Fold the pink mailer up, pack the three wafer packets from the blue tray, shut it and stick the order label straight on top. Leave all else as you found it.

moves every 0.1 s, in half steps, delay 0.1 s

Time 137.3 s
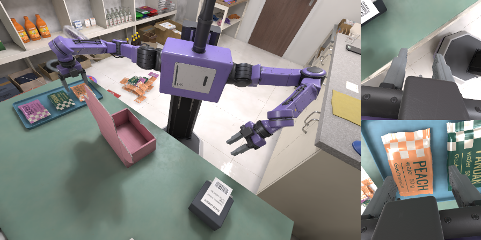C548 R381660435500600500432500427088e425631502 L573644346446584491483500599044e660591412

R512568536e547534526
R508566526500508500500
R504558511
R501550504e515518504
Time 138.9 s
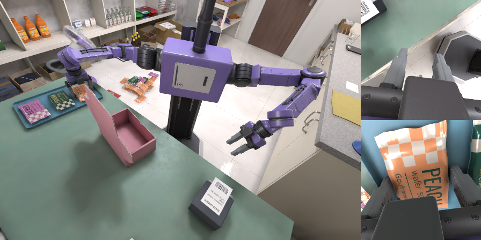C548 R382674440500600500428500431094e432638505 L573644346446584491483500599044e660591412

R500500500500500500460
hold
R498502500500500500497
hold
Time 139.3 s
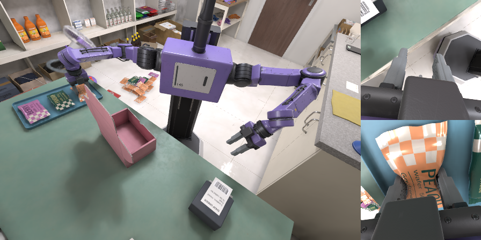C548 R382674440500600500428500431051e432637505 L573644346446584491483500599044e660591412

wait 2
R500486500
R500460500
R509428495
R524400490
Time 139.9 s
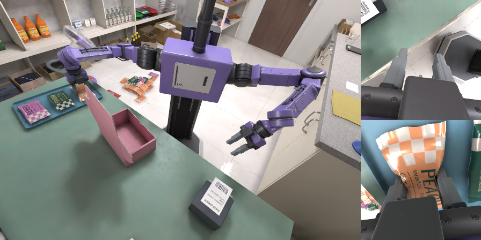C548 R382673441500600500428500431051e432636506 L573644346446584491483500599044e660591412

R548388479e486416514
R572390469e490416513
R589394462
R600398457
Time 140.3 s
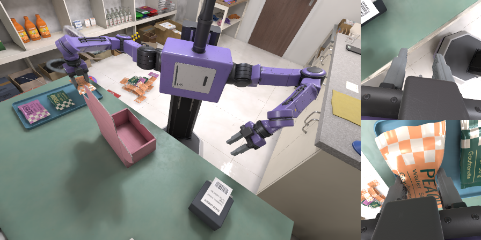C548 R389655438499600500428500431051e429621508 L573644346446584491483500599044e660591412

R606400456
R609402455
R610416447
R607438436
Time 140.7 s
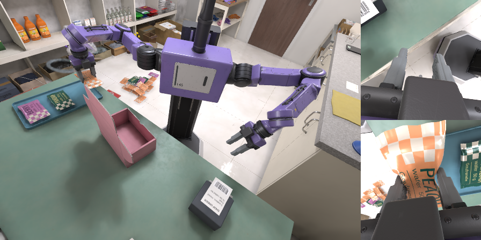C548 R403642432499600500428500431051e429611508 L573644346446584491483500599044e660591412

R606466420
R604492407
R602512397e418476406
R602522391e407490384
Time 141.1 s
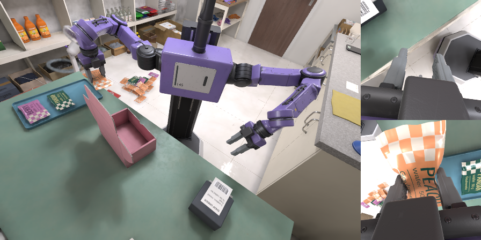C548 R419634421499600501428500431051e423600502 L573644346446584491483500599044e660591412

R603526389e399518358
R603526387e401538332
R603528387e413558312
R603526387e431564299
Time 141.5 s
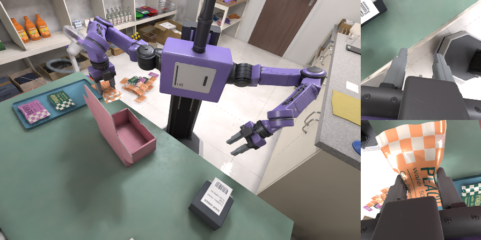C548 R436638403500600501428501431051e405602475 L573644346446584491483500599044e660591412

R603526387
R603524385
R603526385
R603526385
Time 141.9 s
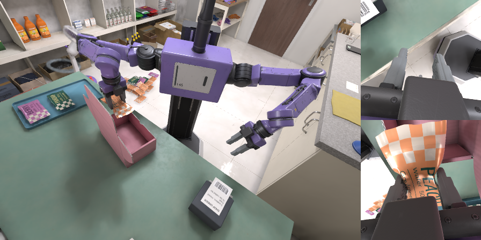C548 R449642388500600501428501431051e400610452 L573644346446584491483500599044e660591412

R588522405
R561514437
hold
hold
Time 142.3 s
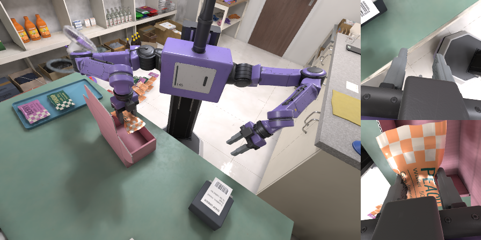C548 R463645373500600501428501430051e404615427 L573644346446584491483500599044e660591412

hold
hold
hold
R491526478
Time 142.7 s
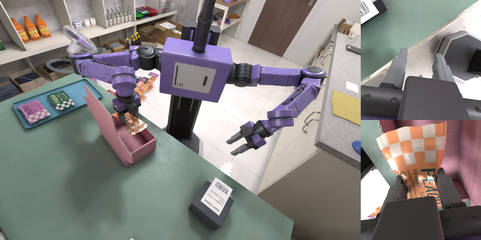C548 R464645372500600500428500431051e405616425 L573644346446584491483500599044e660591412

R484556461
R482588459500502500500
R486608471
R494612487e499546516
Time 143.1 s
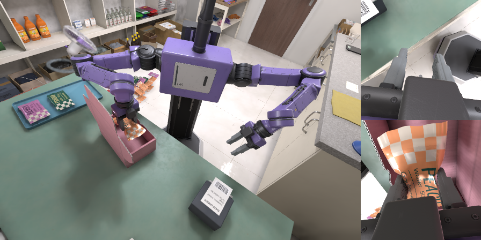C548 R462654367500600501428501431051e405620425 L573644346446584491483500599044e660591412

R496606497e499544520
R500586500
R500566500
R500540500
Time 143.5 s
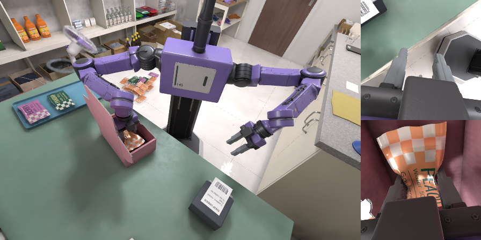C548 R462668366500600501427501431051e405625427 L573644346446584491483500599044e660591412

R500520500
hold
hold
hold
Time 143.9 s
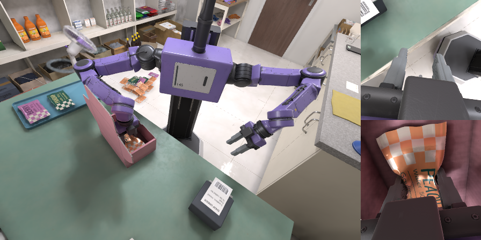C548 R462673366500600500427500431051e405627427 L573644346446584491483500599044e660591412

R500500500500500500537
hold
hold
hold
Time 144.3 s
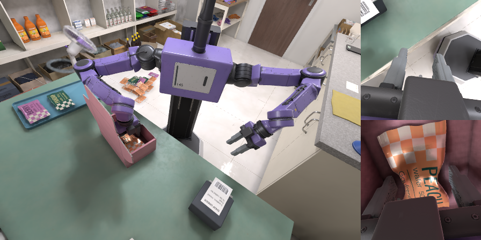C548 R462673366500600500427500431088e405627427 L573644346446584491483500599044e660591412

R500476500
R502432502
R501392504
R501366508e499454484
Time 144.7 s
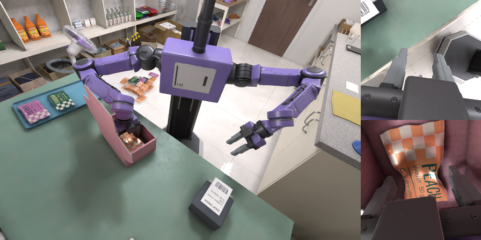C548 R462666366500600500427500431088e405624427 L573644346446584491483500599044e660591412

R491374521
R469398542500498500500
R445430568
R423458591
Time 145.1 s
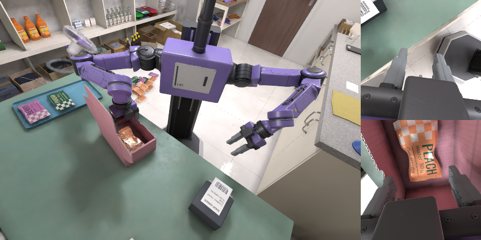C548 R460650370500600500428500431088e404618427 L573644346446584491483500599044e660591412

R410476605
R403486612
R403490616502498500500
R400490618
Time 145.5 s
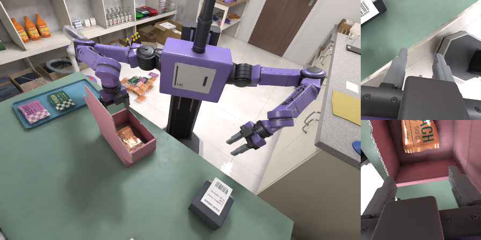C548 R445645387500600499428500430088e400609456 L573644346446584491483500599044e660591412

R400490618
R400492618502498500500
R398496609
R392502596
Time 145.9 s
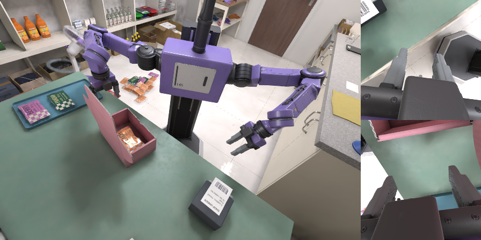C548 R432644402500600499429500430088e406606478 L573644346446584491483500599044e660591412

R381512574
R370524552502498500500
R359534532
R355538523
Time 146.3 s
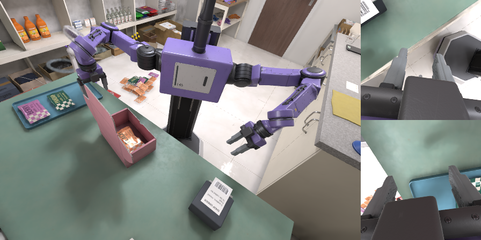C548 R414646413501600499429500429088e415608494 L573644346446584491483500599044e660591412

R351540519
R351540517
R351540517500498502500
R351542517
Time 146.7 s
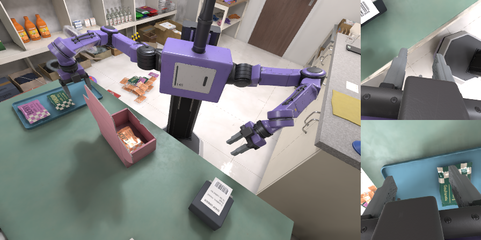C548 R392652415501600500430501429088e415612495 L573644346446584491483500599044e660591412

R351542517
R351542517
R374534514501498504500
R415522511
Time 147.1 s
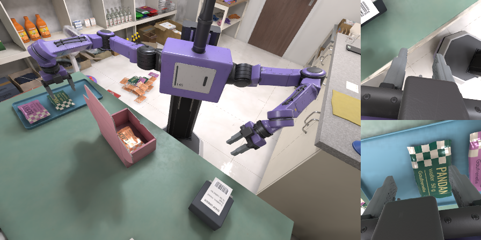C548 R370658417502600500430501428088e412616490 L573644346446584491483500599044e660591412

hold
hold
hold
hold
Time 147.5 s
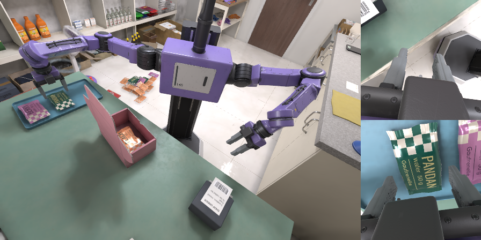C548 R362660418500600500431500428088e409617486 L573644346446584491483500599044e660591412

hold
R497532506500500500506
R494558511
R496572514
R496566510
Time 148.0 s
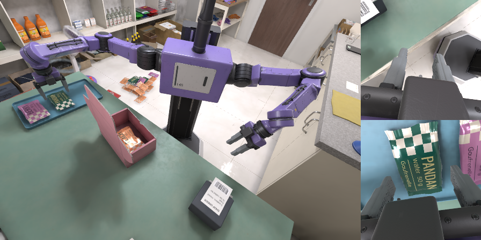C548 R362664419500600500431500428094e410618487 L573644346446584491483500599044e660591412

R499556504
R500548500
R500534500
hold
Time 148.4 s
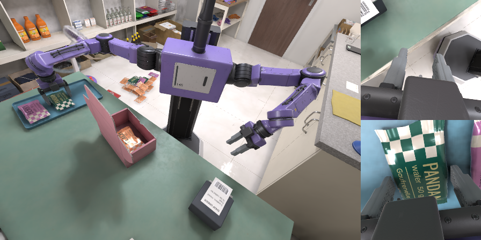C548 R361672420500600500431500428094e411620487 L573644346446584491483500599044e660591412

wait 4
R500502500
hold
hold
hold
R500502500500500500460
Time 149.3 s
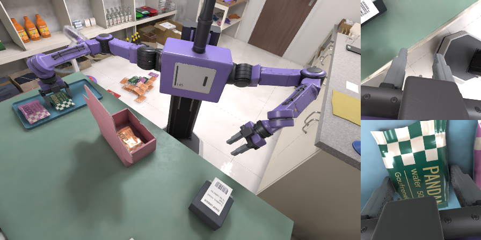C548 R361674420500600500431500428093e411620487 L573644346446584491483500599044e660591412

R500502500500500500460
R500504500500500500470
hold
R500502500500500500497
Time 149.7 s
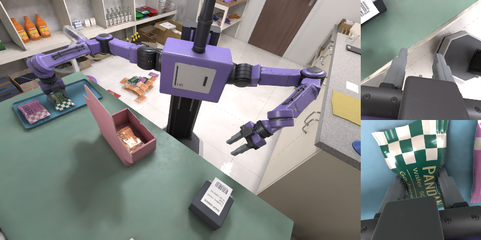C548 R361674420500600500431500428053e411620487 L573644346446584491483500599044e660591412

hold
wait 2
R500488500
R500460500e500498500
R512432500
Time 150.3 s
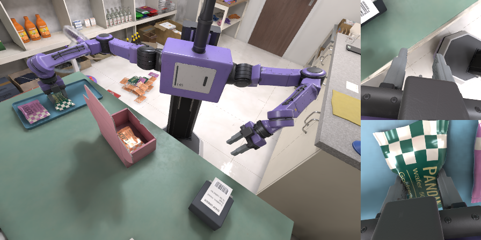C548 R361674420500600500431500428051e411620487 L573644346446584491483500599044e660591412

R537410498
R570412495500502500500
R605426490
R629440488
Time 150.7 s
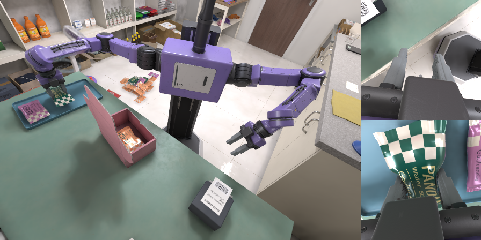C548 R365663419500600500431500428050e411618489 L573644346446584491483500599044e660591412

R644450488
R652454488
R654456488500502498500
R654456488e517472519
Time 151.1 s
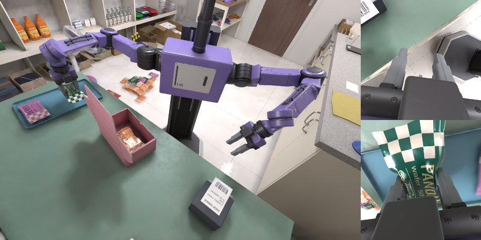C548 R385654418499600499430499428050e415614495 L573644346446584491483500599044e660591412

R654456488
R652458484
R649462477
R640472458502502498500
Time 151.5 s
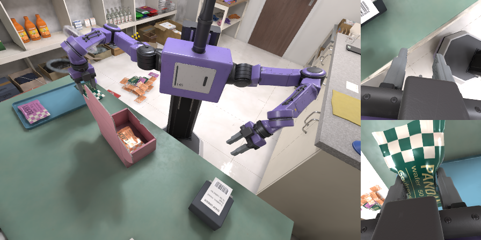C548 R411647415499600499430499429050e417608497 L573644346446584491483500599044e660591412

R630482434
R622494410
R614502395
R611506386499502496500
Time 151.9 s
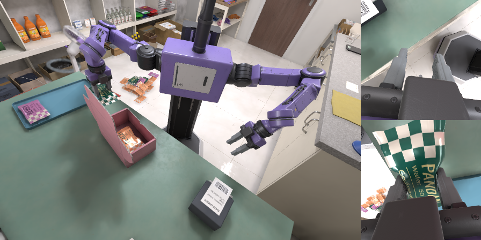C548 R428644408498600500429499430050e411604488 L573644346446584491483500599044e660591412

R610506384
R610504382
R612504382498502498500e482560284 Le500498500
R612504380
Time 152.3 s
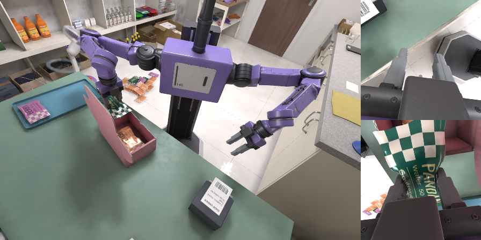C548 R446645389499600501428500430050e400610452 L573644346446584491483500599044e660591412

R612504380
R595504400
R565502433
hold
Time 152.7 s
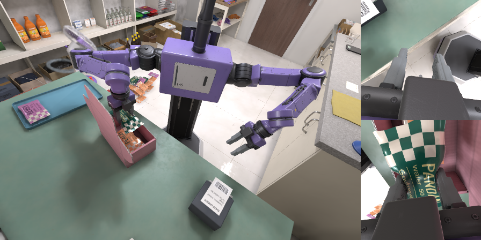C548 R462646372500600501428500431050e404615425 L573644346446584491483500599044e660591412

hold
hold
hold
hold
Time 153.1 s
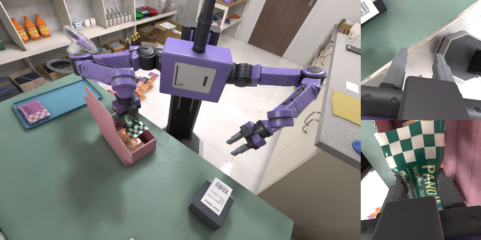C548 R464646370500600500428500431050e405616423 L573644346446584491483500599044e660591412

hold
R490536488
R479574478e498536512
R479608478e497554520
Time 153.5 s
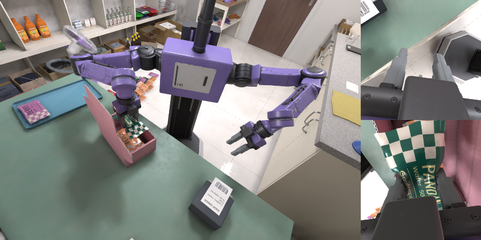C548 R464646369500600500428500431050e405616423 L573644346446584491483500599044e660591412

R484616485
R493600495
R498578500
R500548500
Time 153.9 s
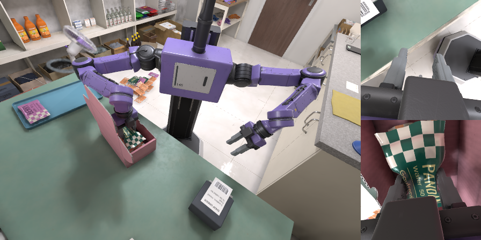C548 R462662366500600501428500431050e405623426 L573644346446584491483500599044e660591412

hold
hold
hold
hold
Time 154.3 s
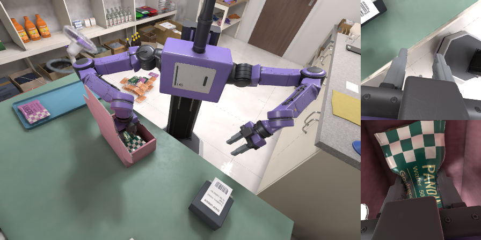C548 R462668366500600500428500431050e405625427 L573644346446584491483500599044e660591412

hold
R500500500500502500537
hold
hold
R500498502500500500500
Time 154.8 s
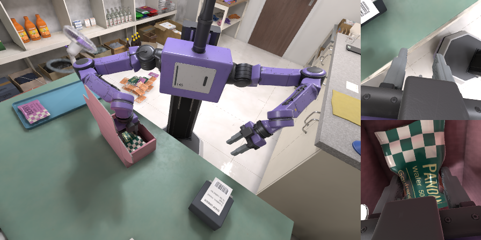C548 R462668366500600500427500431087e405625427 L573644346446584491483500599044e660591412

hold
hold
R502474500
R504430503
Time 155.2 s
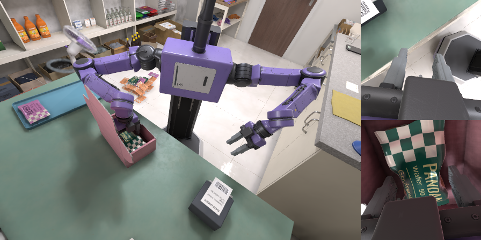C548 R462668366500600500428500431087e405625427 L573644346446584491483500599044e660591412

R499394508e500464488
R491380521
R469402542
R441438567
